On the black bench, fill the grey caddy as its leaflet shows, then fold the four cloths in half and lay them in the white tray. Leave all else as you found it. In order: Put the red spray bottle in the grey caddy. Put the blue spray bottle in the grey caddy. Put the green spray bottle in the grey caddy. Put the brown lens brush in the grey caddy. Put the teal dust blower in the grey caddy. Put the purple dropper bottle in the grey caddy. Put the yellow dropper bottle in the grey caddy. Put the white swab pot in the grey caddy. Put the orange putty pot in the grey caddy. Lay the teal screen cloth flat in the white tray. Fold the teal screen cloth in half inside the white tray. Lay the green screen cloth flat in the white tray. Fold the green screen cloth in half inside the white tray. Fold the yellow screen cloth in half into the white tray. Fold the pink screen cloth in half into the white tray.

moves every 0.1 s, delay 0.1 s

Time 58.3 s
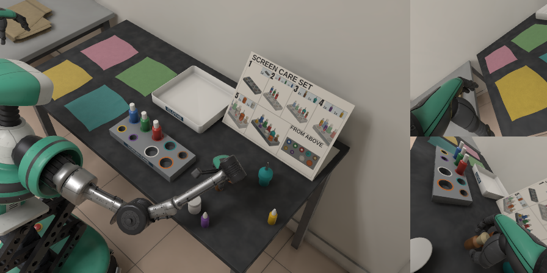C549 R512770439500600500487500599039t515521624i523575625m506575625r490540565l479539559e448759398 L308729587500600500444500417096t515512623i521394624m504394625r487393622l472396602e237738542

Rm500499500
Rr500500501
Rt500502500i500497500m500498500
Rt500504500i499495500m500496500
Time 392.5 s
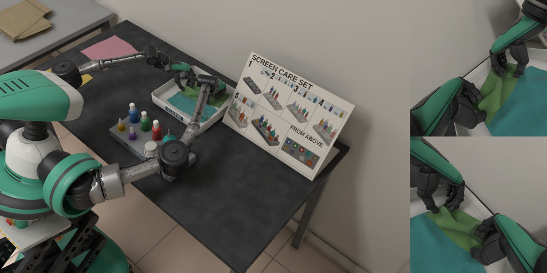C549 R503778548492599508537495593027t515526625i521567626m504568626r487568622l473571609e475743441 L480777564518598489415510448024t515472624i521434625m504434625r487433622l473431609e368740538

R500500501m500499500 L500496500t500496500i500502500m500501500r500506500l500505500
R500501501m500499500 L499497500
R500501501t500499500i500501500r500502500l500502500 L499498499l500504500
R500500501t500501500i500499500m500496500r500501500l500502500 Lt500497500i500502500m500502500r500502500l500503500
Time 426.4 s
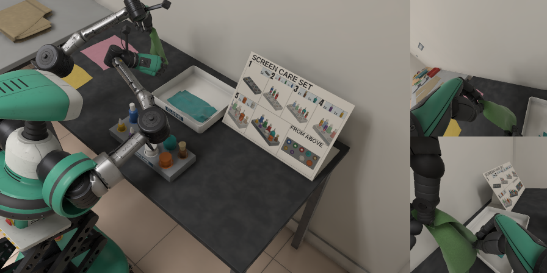C549 R455742562525564572594500467000t514540626i521552626m504548626r488547621l472549609e458729463 L447709569510598519518517403000t515456623i521444625m504448624r487450622l472448609e372705515

hold
hold
hold
hold
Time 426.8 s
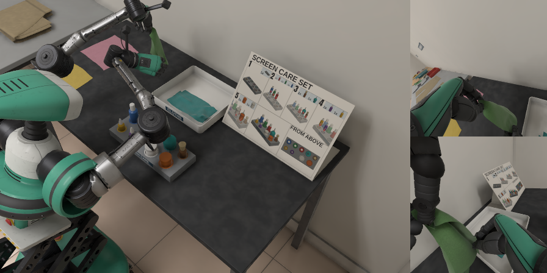C549 R455742562526564572594500467000t514540626i521552626m504548626r488547621l472549609e458729463 L447709569510598519518517403000t515456623i521444625m504448624r487450622l472448609e372705515

hold
hold
hold
hold
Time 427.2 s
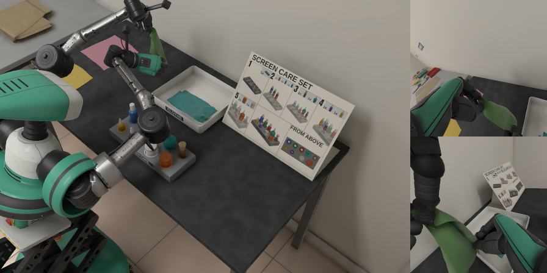C549 R455742562525564572594500467000t514540626i521552626m504548626r488547621l472549609e458729463 L447709569510598519518517403000t515456623i521444625m504448624r487450622l472448609e372705515

hold
hold
hold
hold
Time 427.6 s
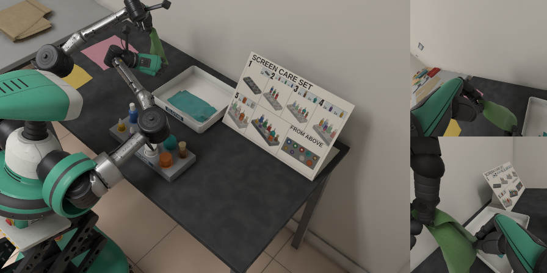C549 R455742562526564572594500467000t514540626i521552626m504548626r488547621l472549609e458729463 L447709569510598519518517403000t515456623i521444625m504448624r487450622l472448609e372705515

hold
hold
hold
hold
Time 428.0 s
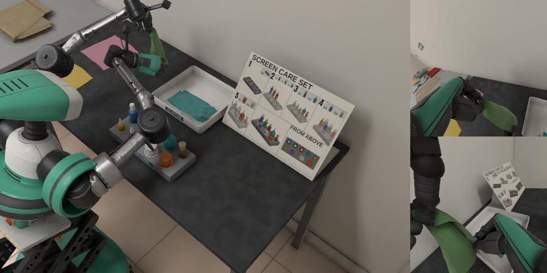C549 R455742562526564572594500467000t513540626i521552626m504548626r488547621l472549609e458729463 L447709569510598519518517403000t515456623i521444625m504448624r487450622l472448609e372705515

hold
hold
hold
hold
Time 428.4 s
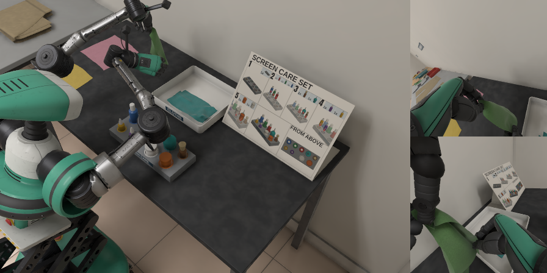C549 R455742562526564572594500467000t513540626i521552626m504548626r488547621l472549609e458729463 L447709569510598519518517403000t515456623i521444625m504448624r487450622l472448609e372705515

hold
hold
hold
hold
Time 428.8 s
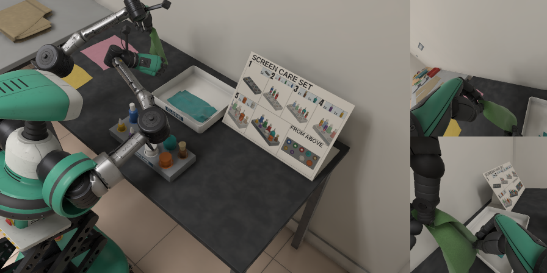C549 R455742562526564572594500467000t513540626i521552626m504548626r488547621l472549609e458729463 L447709569510598519518517403000t515456623i521444625m504448624r487450622l472448609e372705515

hold
hold
hold
hold
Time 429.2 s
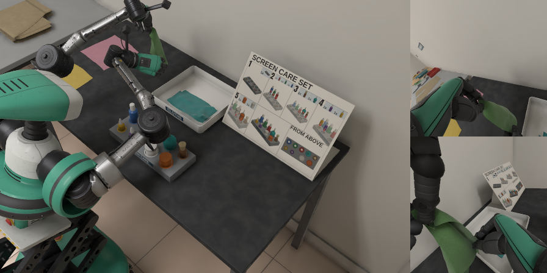C549 R455742562526564572594500467000t513540626i521552626m504548626r488547621l472549609e458729463 L447709569510598519518517403000t515456623i521444625m504448624r487450622l472448609e372705515

hold
hold
hold
hold
